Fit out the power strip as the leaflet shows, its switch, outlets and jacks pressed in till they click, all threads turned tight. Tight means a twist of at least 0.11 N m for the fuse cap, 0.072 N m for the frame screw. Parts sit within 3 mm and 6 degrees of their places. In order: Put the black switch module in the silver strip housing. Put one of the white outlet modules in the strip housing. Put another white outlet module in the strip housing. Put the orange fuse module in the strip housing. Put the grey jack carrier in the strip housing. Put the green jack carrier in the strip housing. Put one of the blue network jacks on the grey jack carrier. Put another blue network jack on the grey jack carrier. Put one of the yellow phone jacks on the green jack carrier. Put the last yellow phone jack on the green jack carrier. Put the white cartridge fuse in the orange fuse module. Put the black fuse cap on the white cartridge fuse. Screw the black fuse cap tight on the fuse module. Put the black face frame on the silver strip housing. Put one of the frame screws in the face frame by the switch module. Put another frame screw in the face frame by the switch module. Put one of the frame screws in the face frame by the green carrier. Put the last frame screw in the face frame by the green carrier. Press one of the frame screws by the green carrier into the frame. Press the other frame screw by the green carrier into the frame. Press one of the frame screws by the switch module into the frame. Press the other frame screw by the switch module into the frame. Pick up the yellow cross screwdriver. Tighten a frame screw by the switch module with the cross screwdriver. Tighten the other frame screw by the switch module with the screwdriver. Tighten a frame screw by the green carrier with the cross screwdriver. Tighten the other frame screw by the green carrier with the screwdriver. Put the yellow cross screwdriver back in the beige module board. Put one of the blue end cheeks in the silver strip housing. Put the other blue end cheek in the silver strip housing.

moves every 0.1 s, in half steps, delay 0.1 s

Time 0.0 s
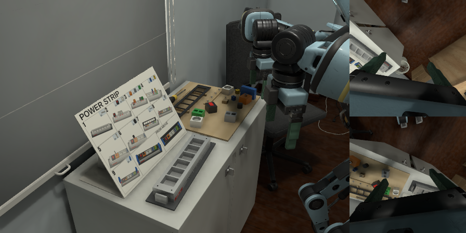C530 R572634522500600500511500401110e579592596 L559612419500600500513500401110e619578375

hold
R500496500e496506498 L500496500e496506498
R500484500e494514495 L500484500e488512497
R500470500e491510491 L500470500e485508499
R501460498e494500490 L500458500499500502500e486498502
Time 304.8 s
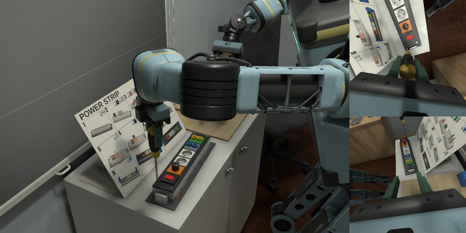C530 R541627547463562431412500547046e631574609 L483637447501600501559500419033e513562379

L500500500500396500500e501484507
L499500502500394500500
L499498502500396500500
L500500500500396500500
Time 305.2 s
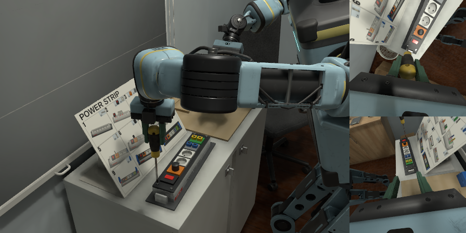C530 R541627547463562431412500547046e631574609 L483636447500600501599500486033e513559379

L500500500500394500500
L500500500500396500500e502486505
L498500499500394500500
L498498499500394500500
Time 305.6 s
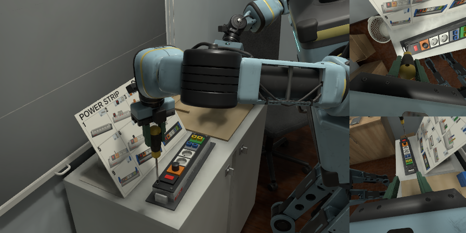C530 R541627547463562431412500547046e631574609 L483636447499600501579500562033e513557380

L500500500500396500500e501486507
L500500500500394500500
L500500500500394500500
L498500499500396500500
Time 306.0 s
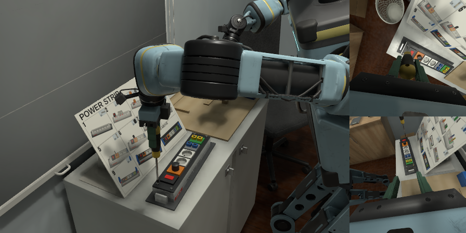C530 R541627547463562431412500547046e631574609 L483637447499600500510500599033e513554381

L498500499500396500500e504482506
L501500498500402500500
L503504499500438500500
L500510500500486500500
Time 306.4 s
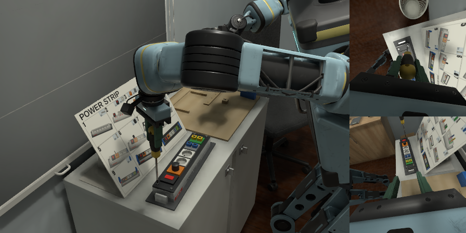C530 R541627547463562431412500547046e631574609 L482637447499600500441500581033e514551383

L500508500500540500500
L500504500500584500500
L500504500500604500500e498512495
L500504500500606500500
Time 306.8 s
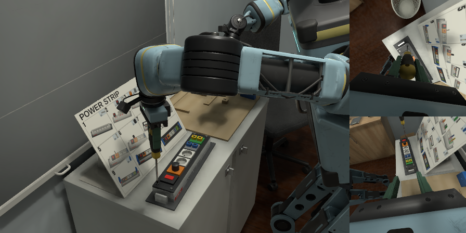C530 R541627547463562431412500547046e631574609 L482638447499600500476500597033e513553382

L502504501500606500500
L502504501500606500500
L500504500500608500500
L500504500500608500500e498512495
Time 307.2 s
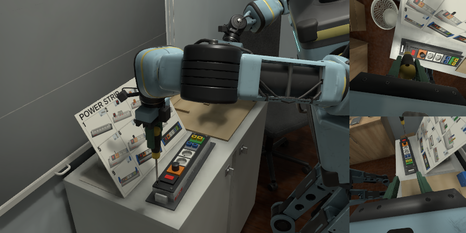C530 R541627547463562431412500547046e631574609 L483638447499600501553500585033e513556381

L501504498500606500500
L503504499500608500500
L501504498498608499500e499512497
L500504500498608499500
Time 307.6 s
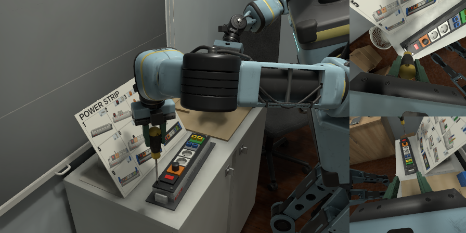C530 R541627547463562431412500547046e631574609 L483638447499600501598500521033e513559379

L501504498498606499500
L501504498500606500500e499508497
L501504498500606500500
L501504498500606500500
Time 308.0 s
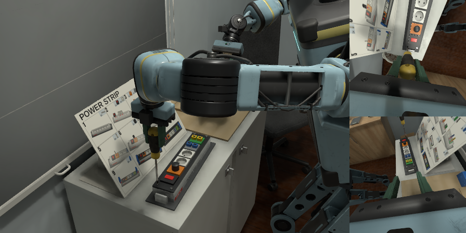C530 R541627547463562431412500547046e631574609 L483638447500600501583500444033e513560379

L501504498500606500500
L501504498498606499500e498504504
L500504500498606499500
L500504500500606500500
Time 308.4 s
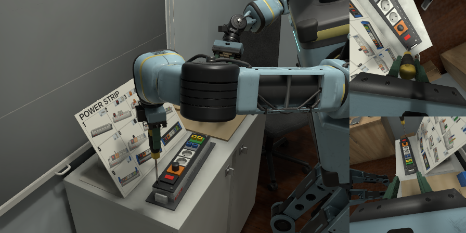C530 R541627547463562431412500547046e631574609 L483638447501600500517500401033e512562379

L501504498500606500500
L501504498500606500500e499508497
L498504499500606500500
L500504500500598500500
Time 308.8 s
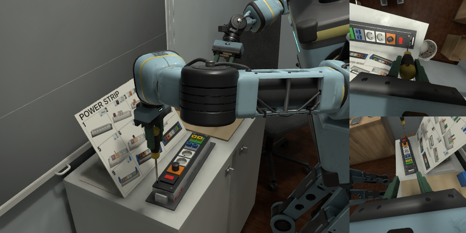C530 R541627547463562431412500547046e631574609 L483638447500600499441500419033e512564378

L500504500500562500500e500500500
L500504500500522500500
hold
hold
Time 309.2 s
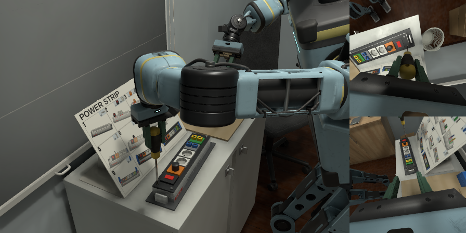C530 R541627547463562431412500547046e631574609 L483638447500600499416500446033e512564378

L500500500
L500494500500492500500
L500492500500456500500
L500494500501416498500
L502498501501398498500
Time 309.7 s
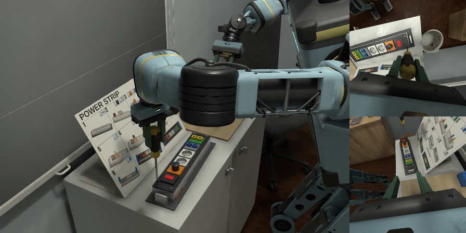C530 R540627547463562431412500547046e631574609 L483637447500600499424500435033e512564378

L502500501500394500500e502490501
L500500500500396500500
L500500500500394500500
L500500500500394500500e502490501
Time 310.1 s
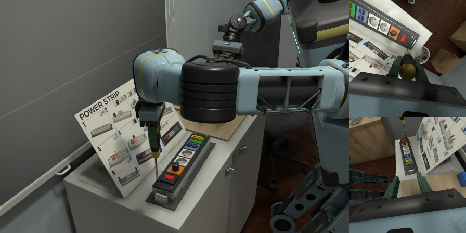C530 R541627547463562431412500547046e631574609 L483637447501600500492500400033e512562379

L499498502502396501500
L499498502502396501500
L500502500501396498500e501490503
L500500500500394500500
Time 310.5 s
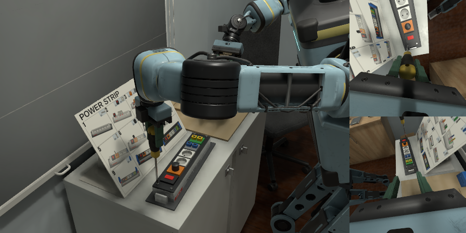C530 R541627547463562431412500547046e631574609 L483637447501600501566500425033e513561379

L499500502500394500500
L499500502500396500500
L498500499500396500500e500490504
L500500500500396500500
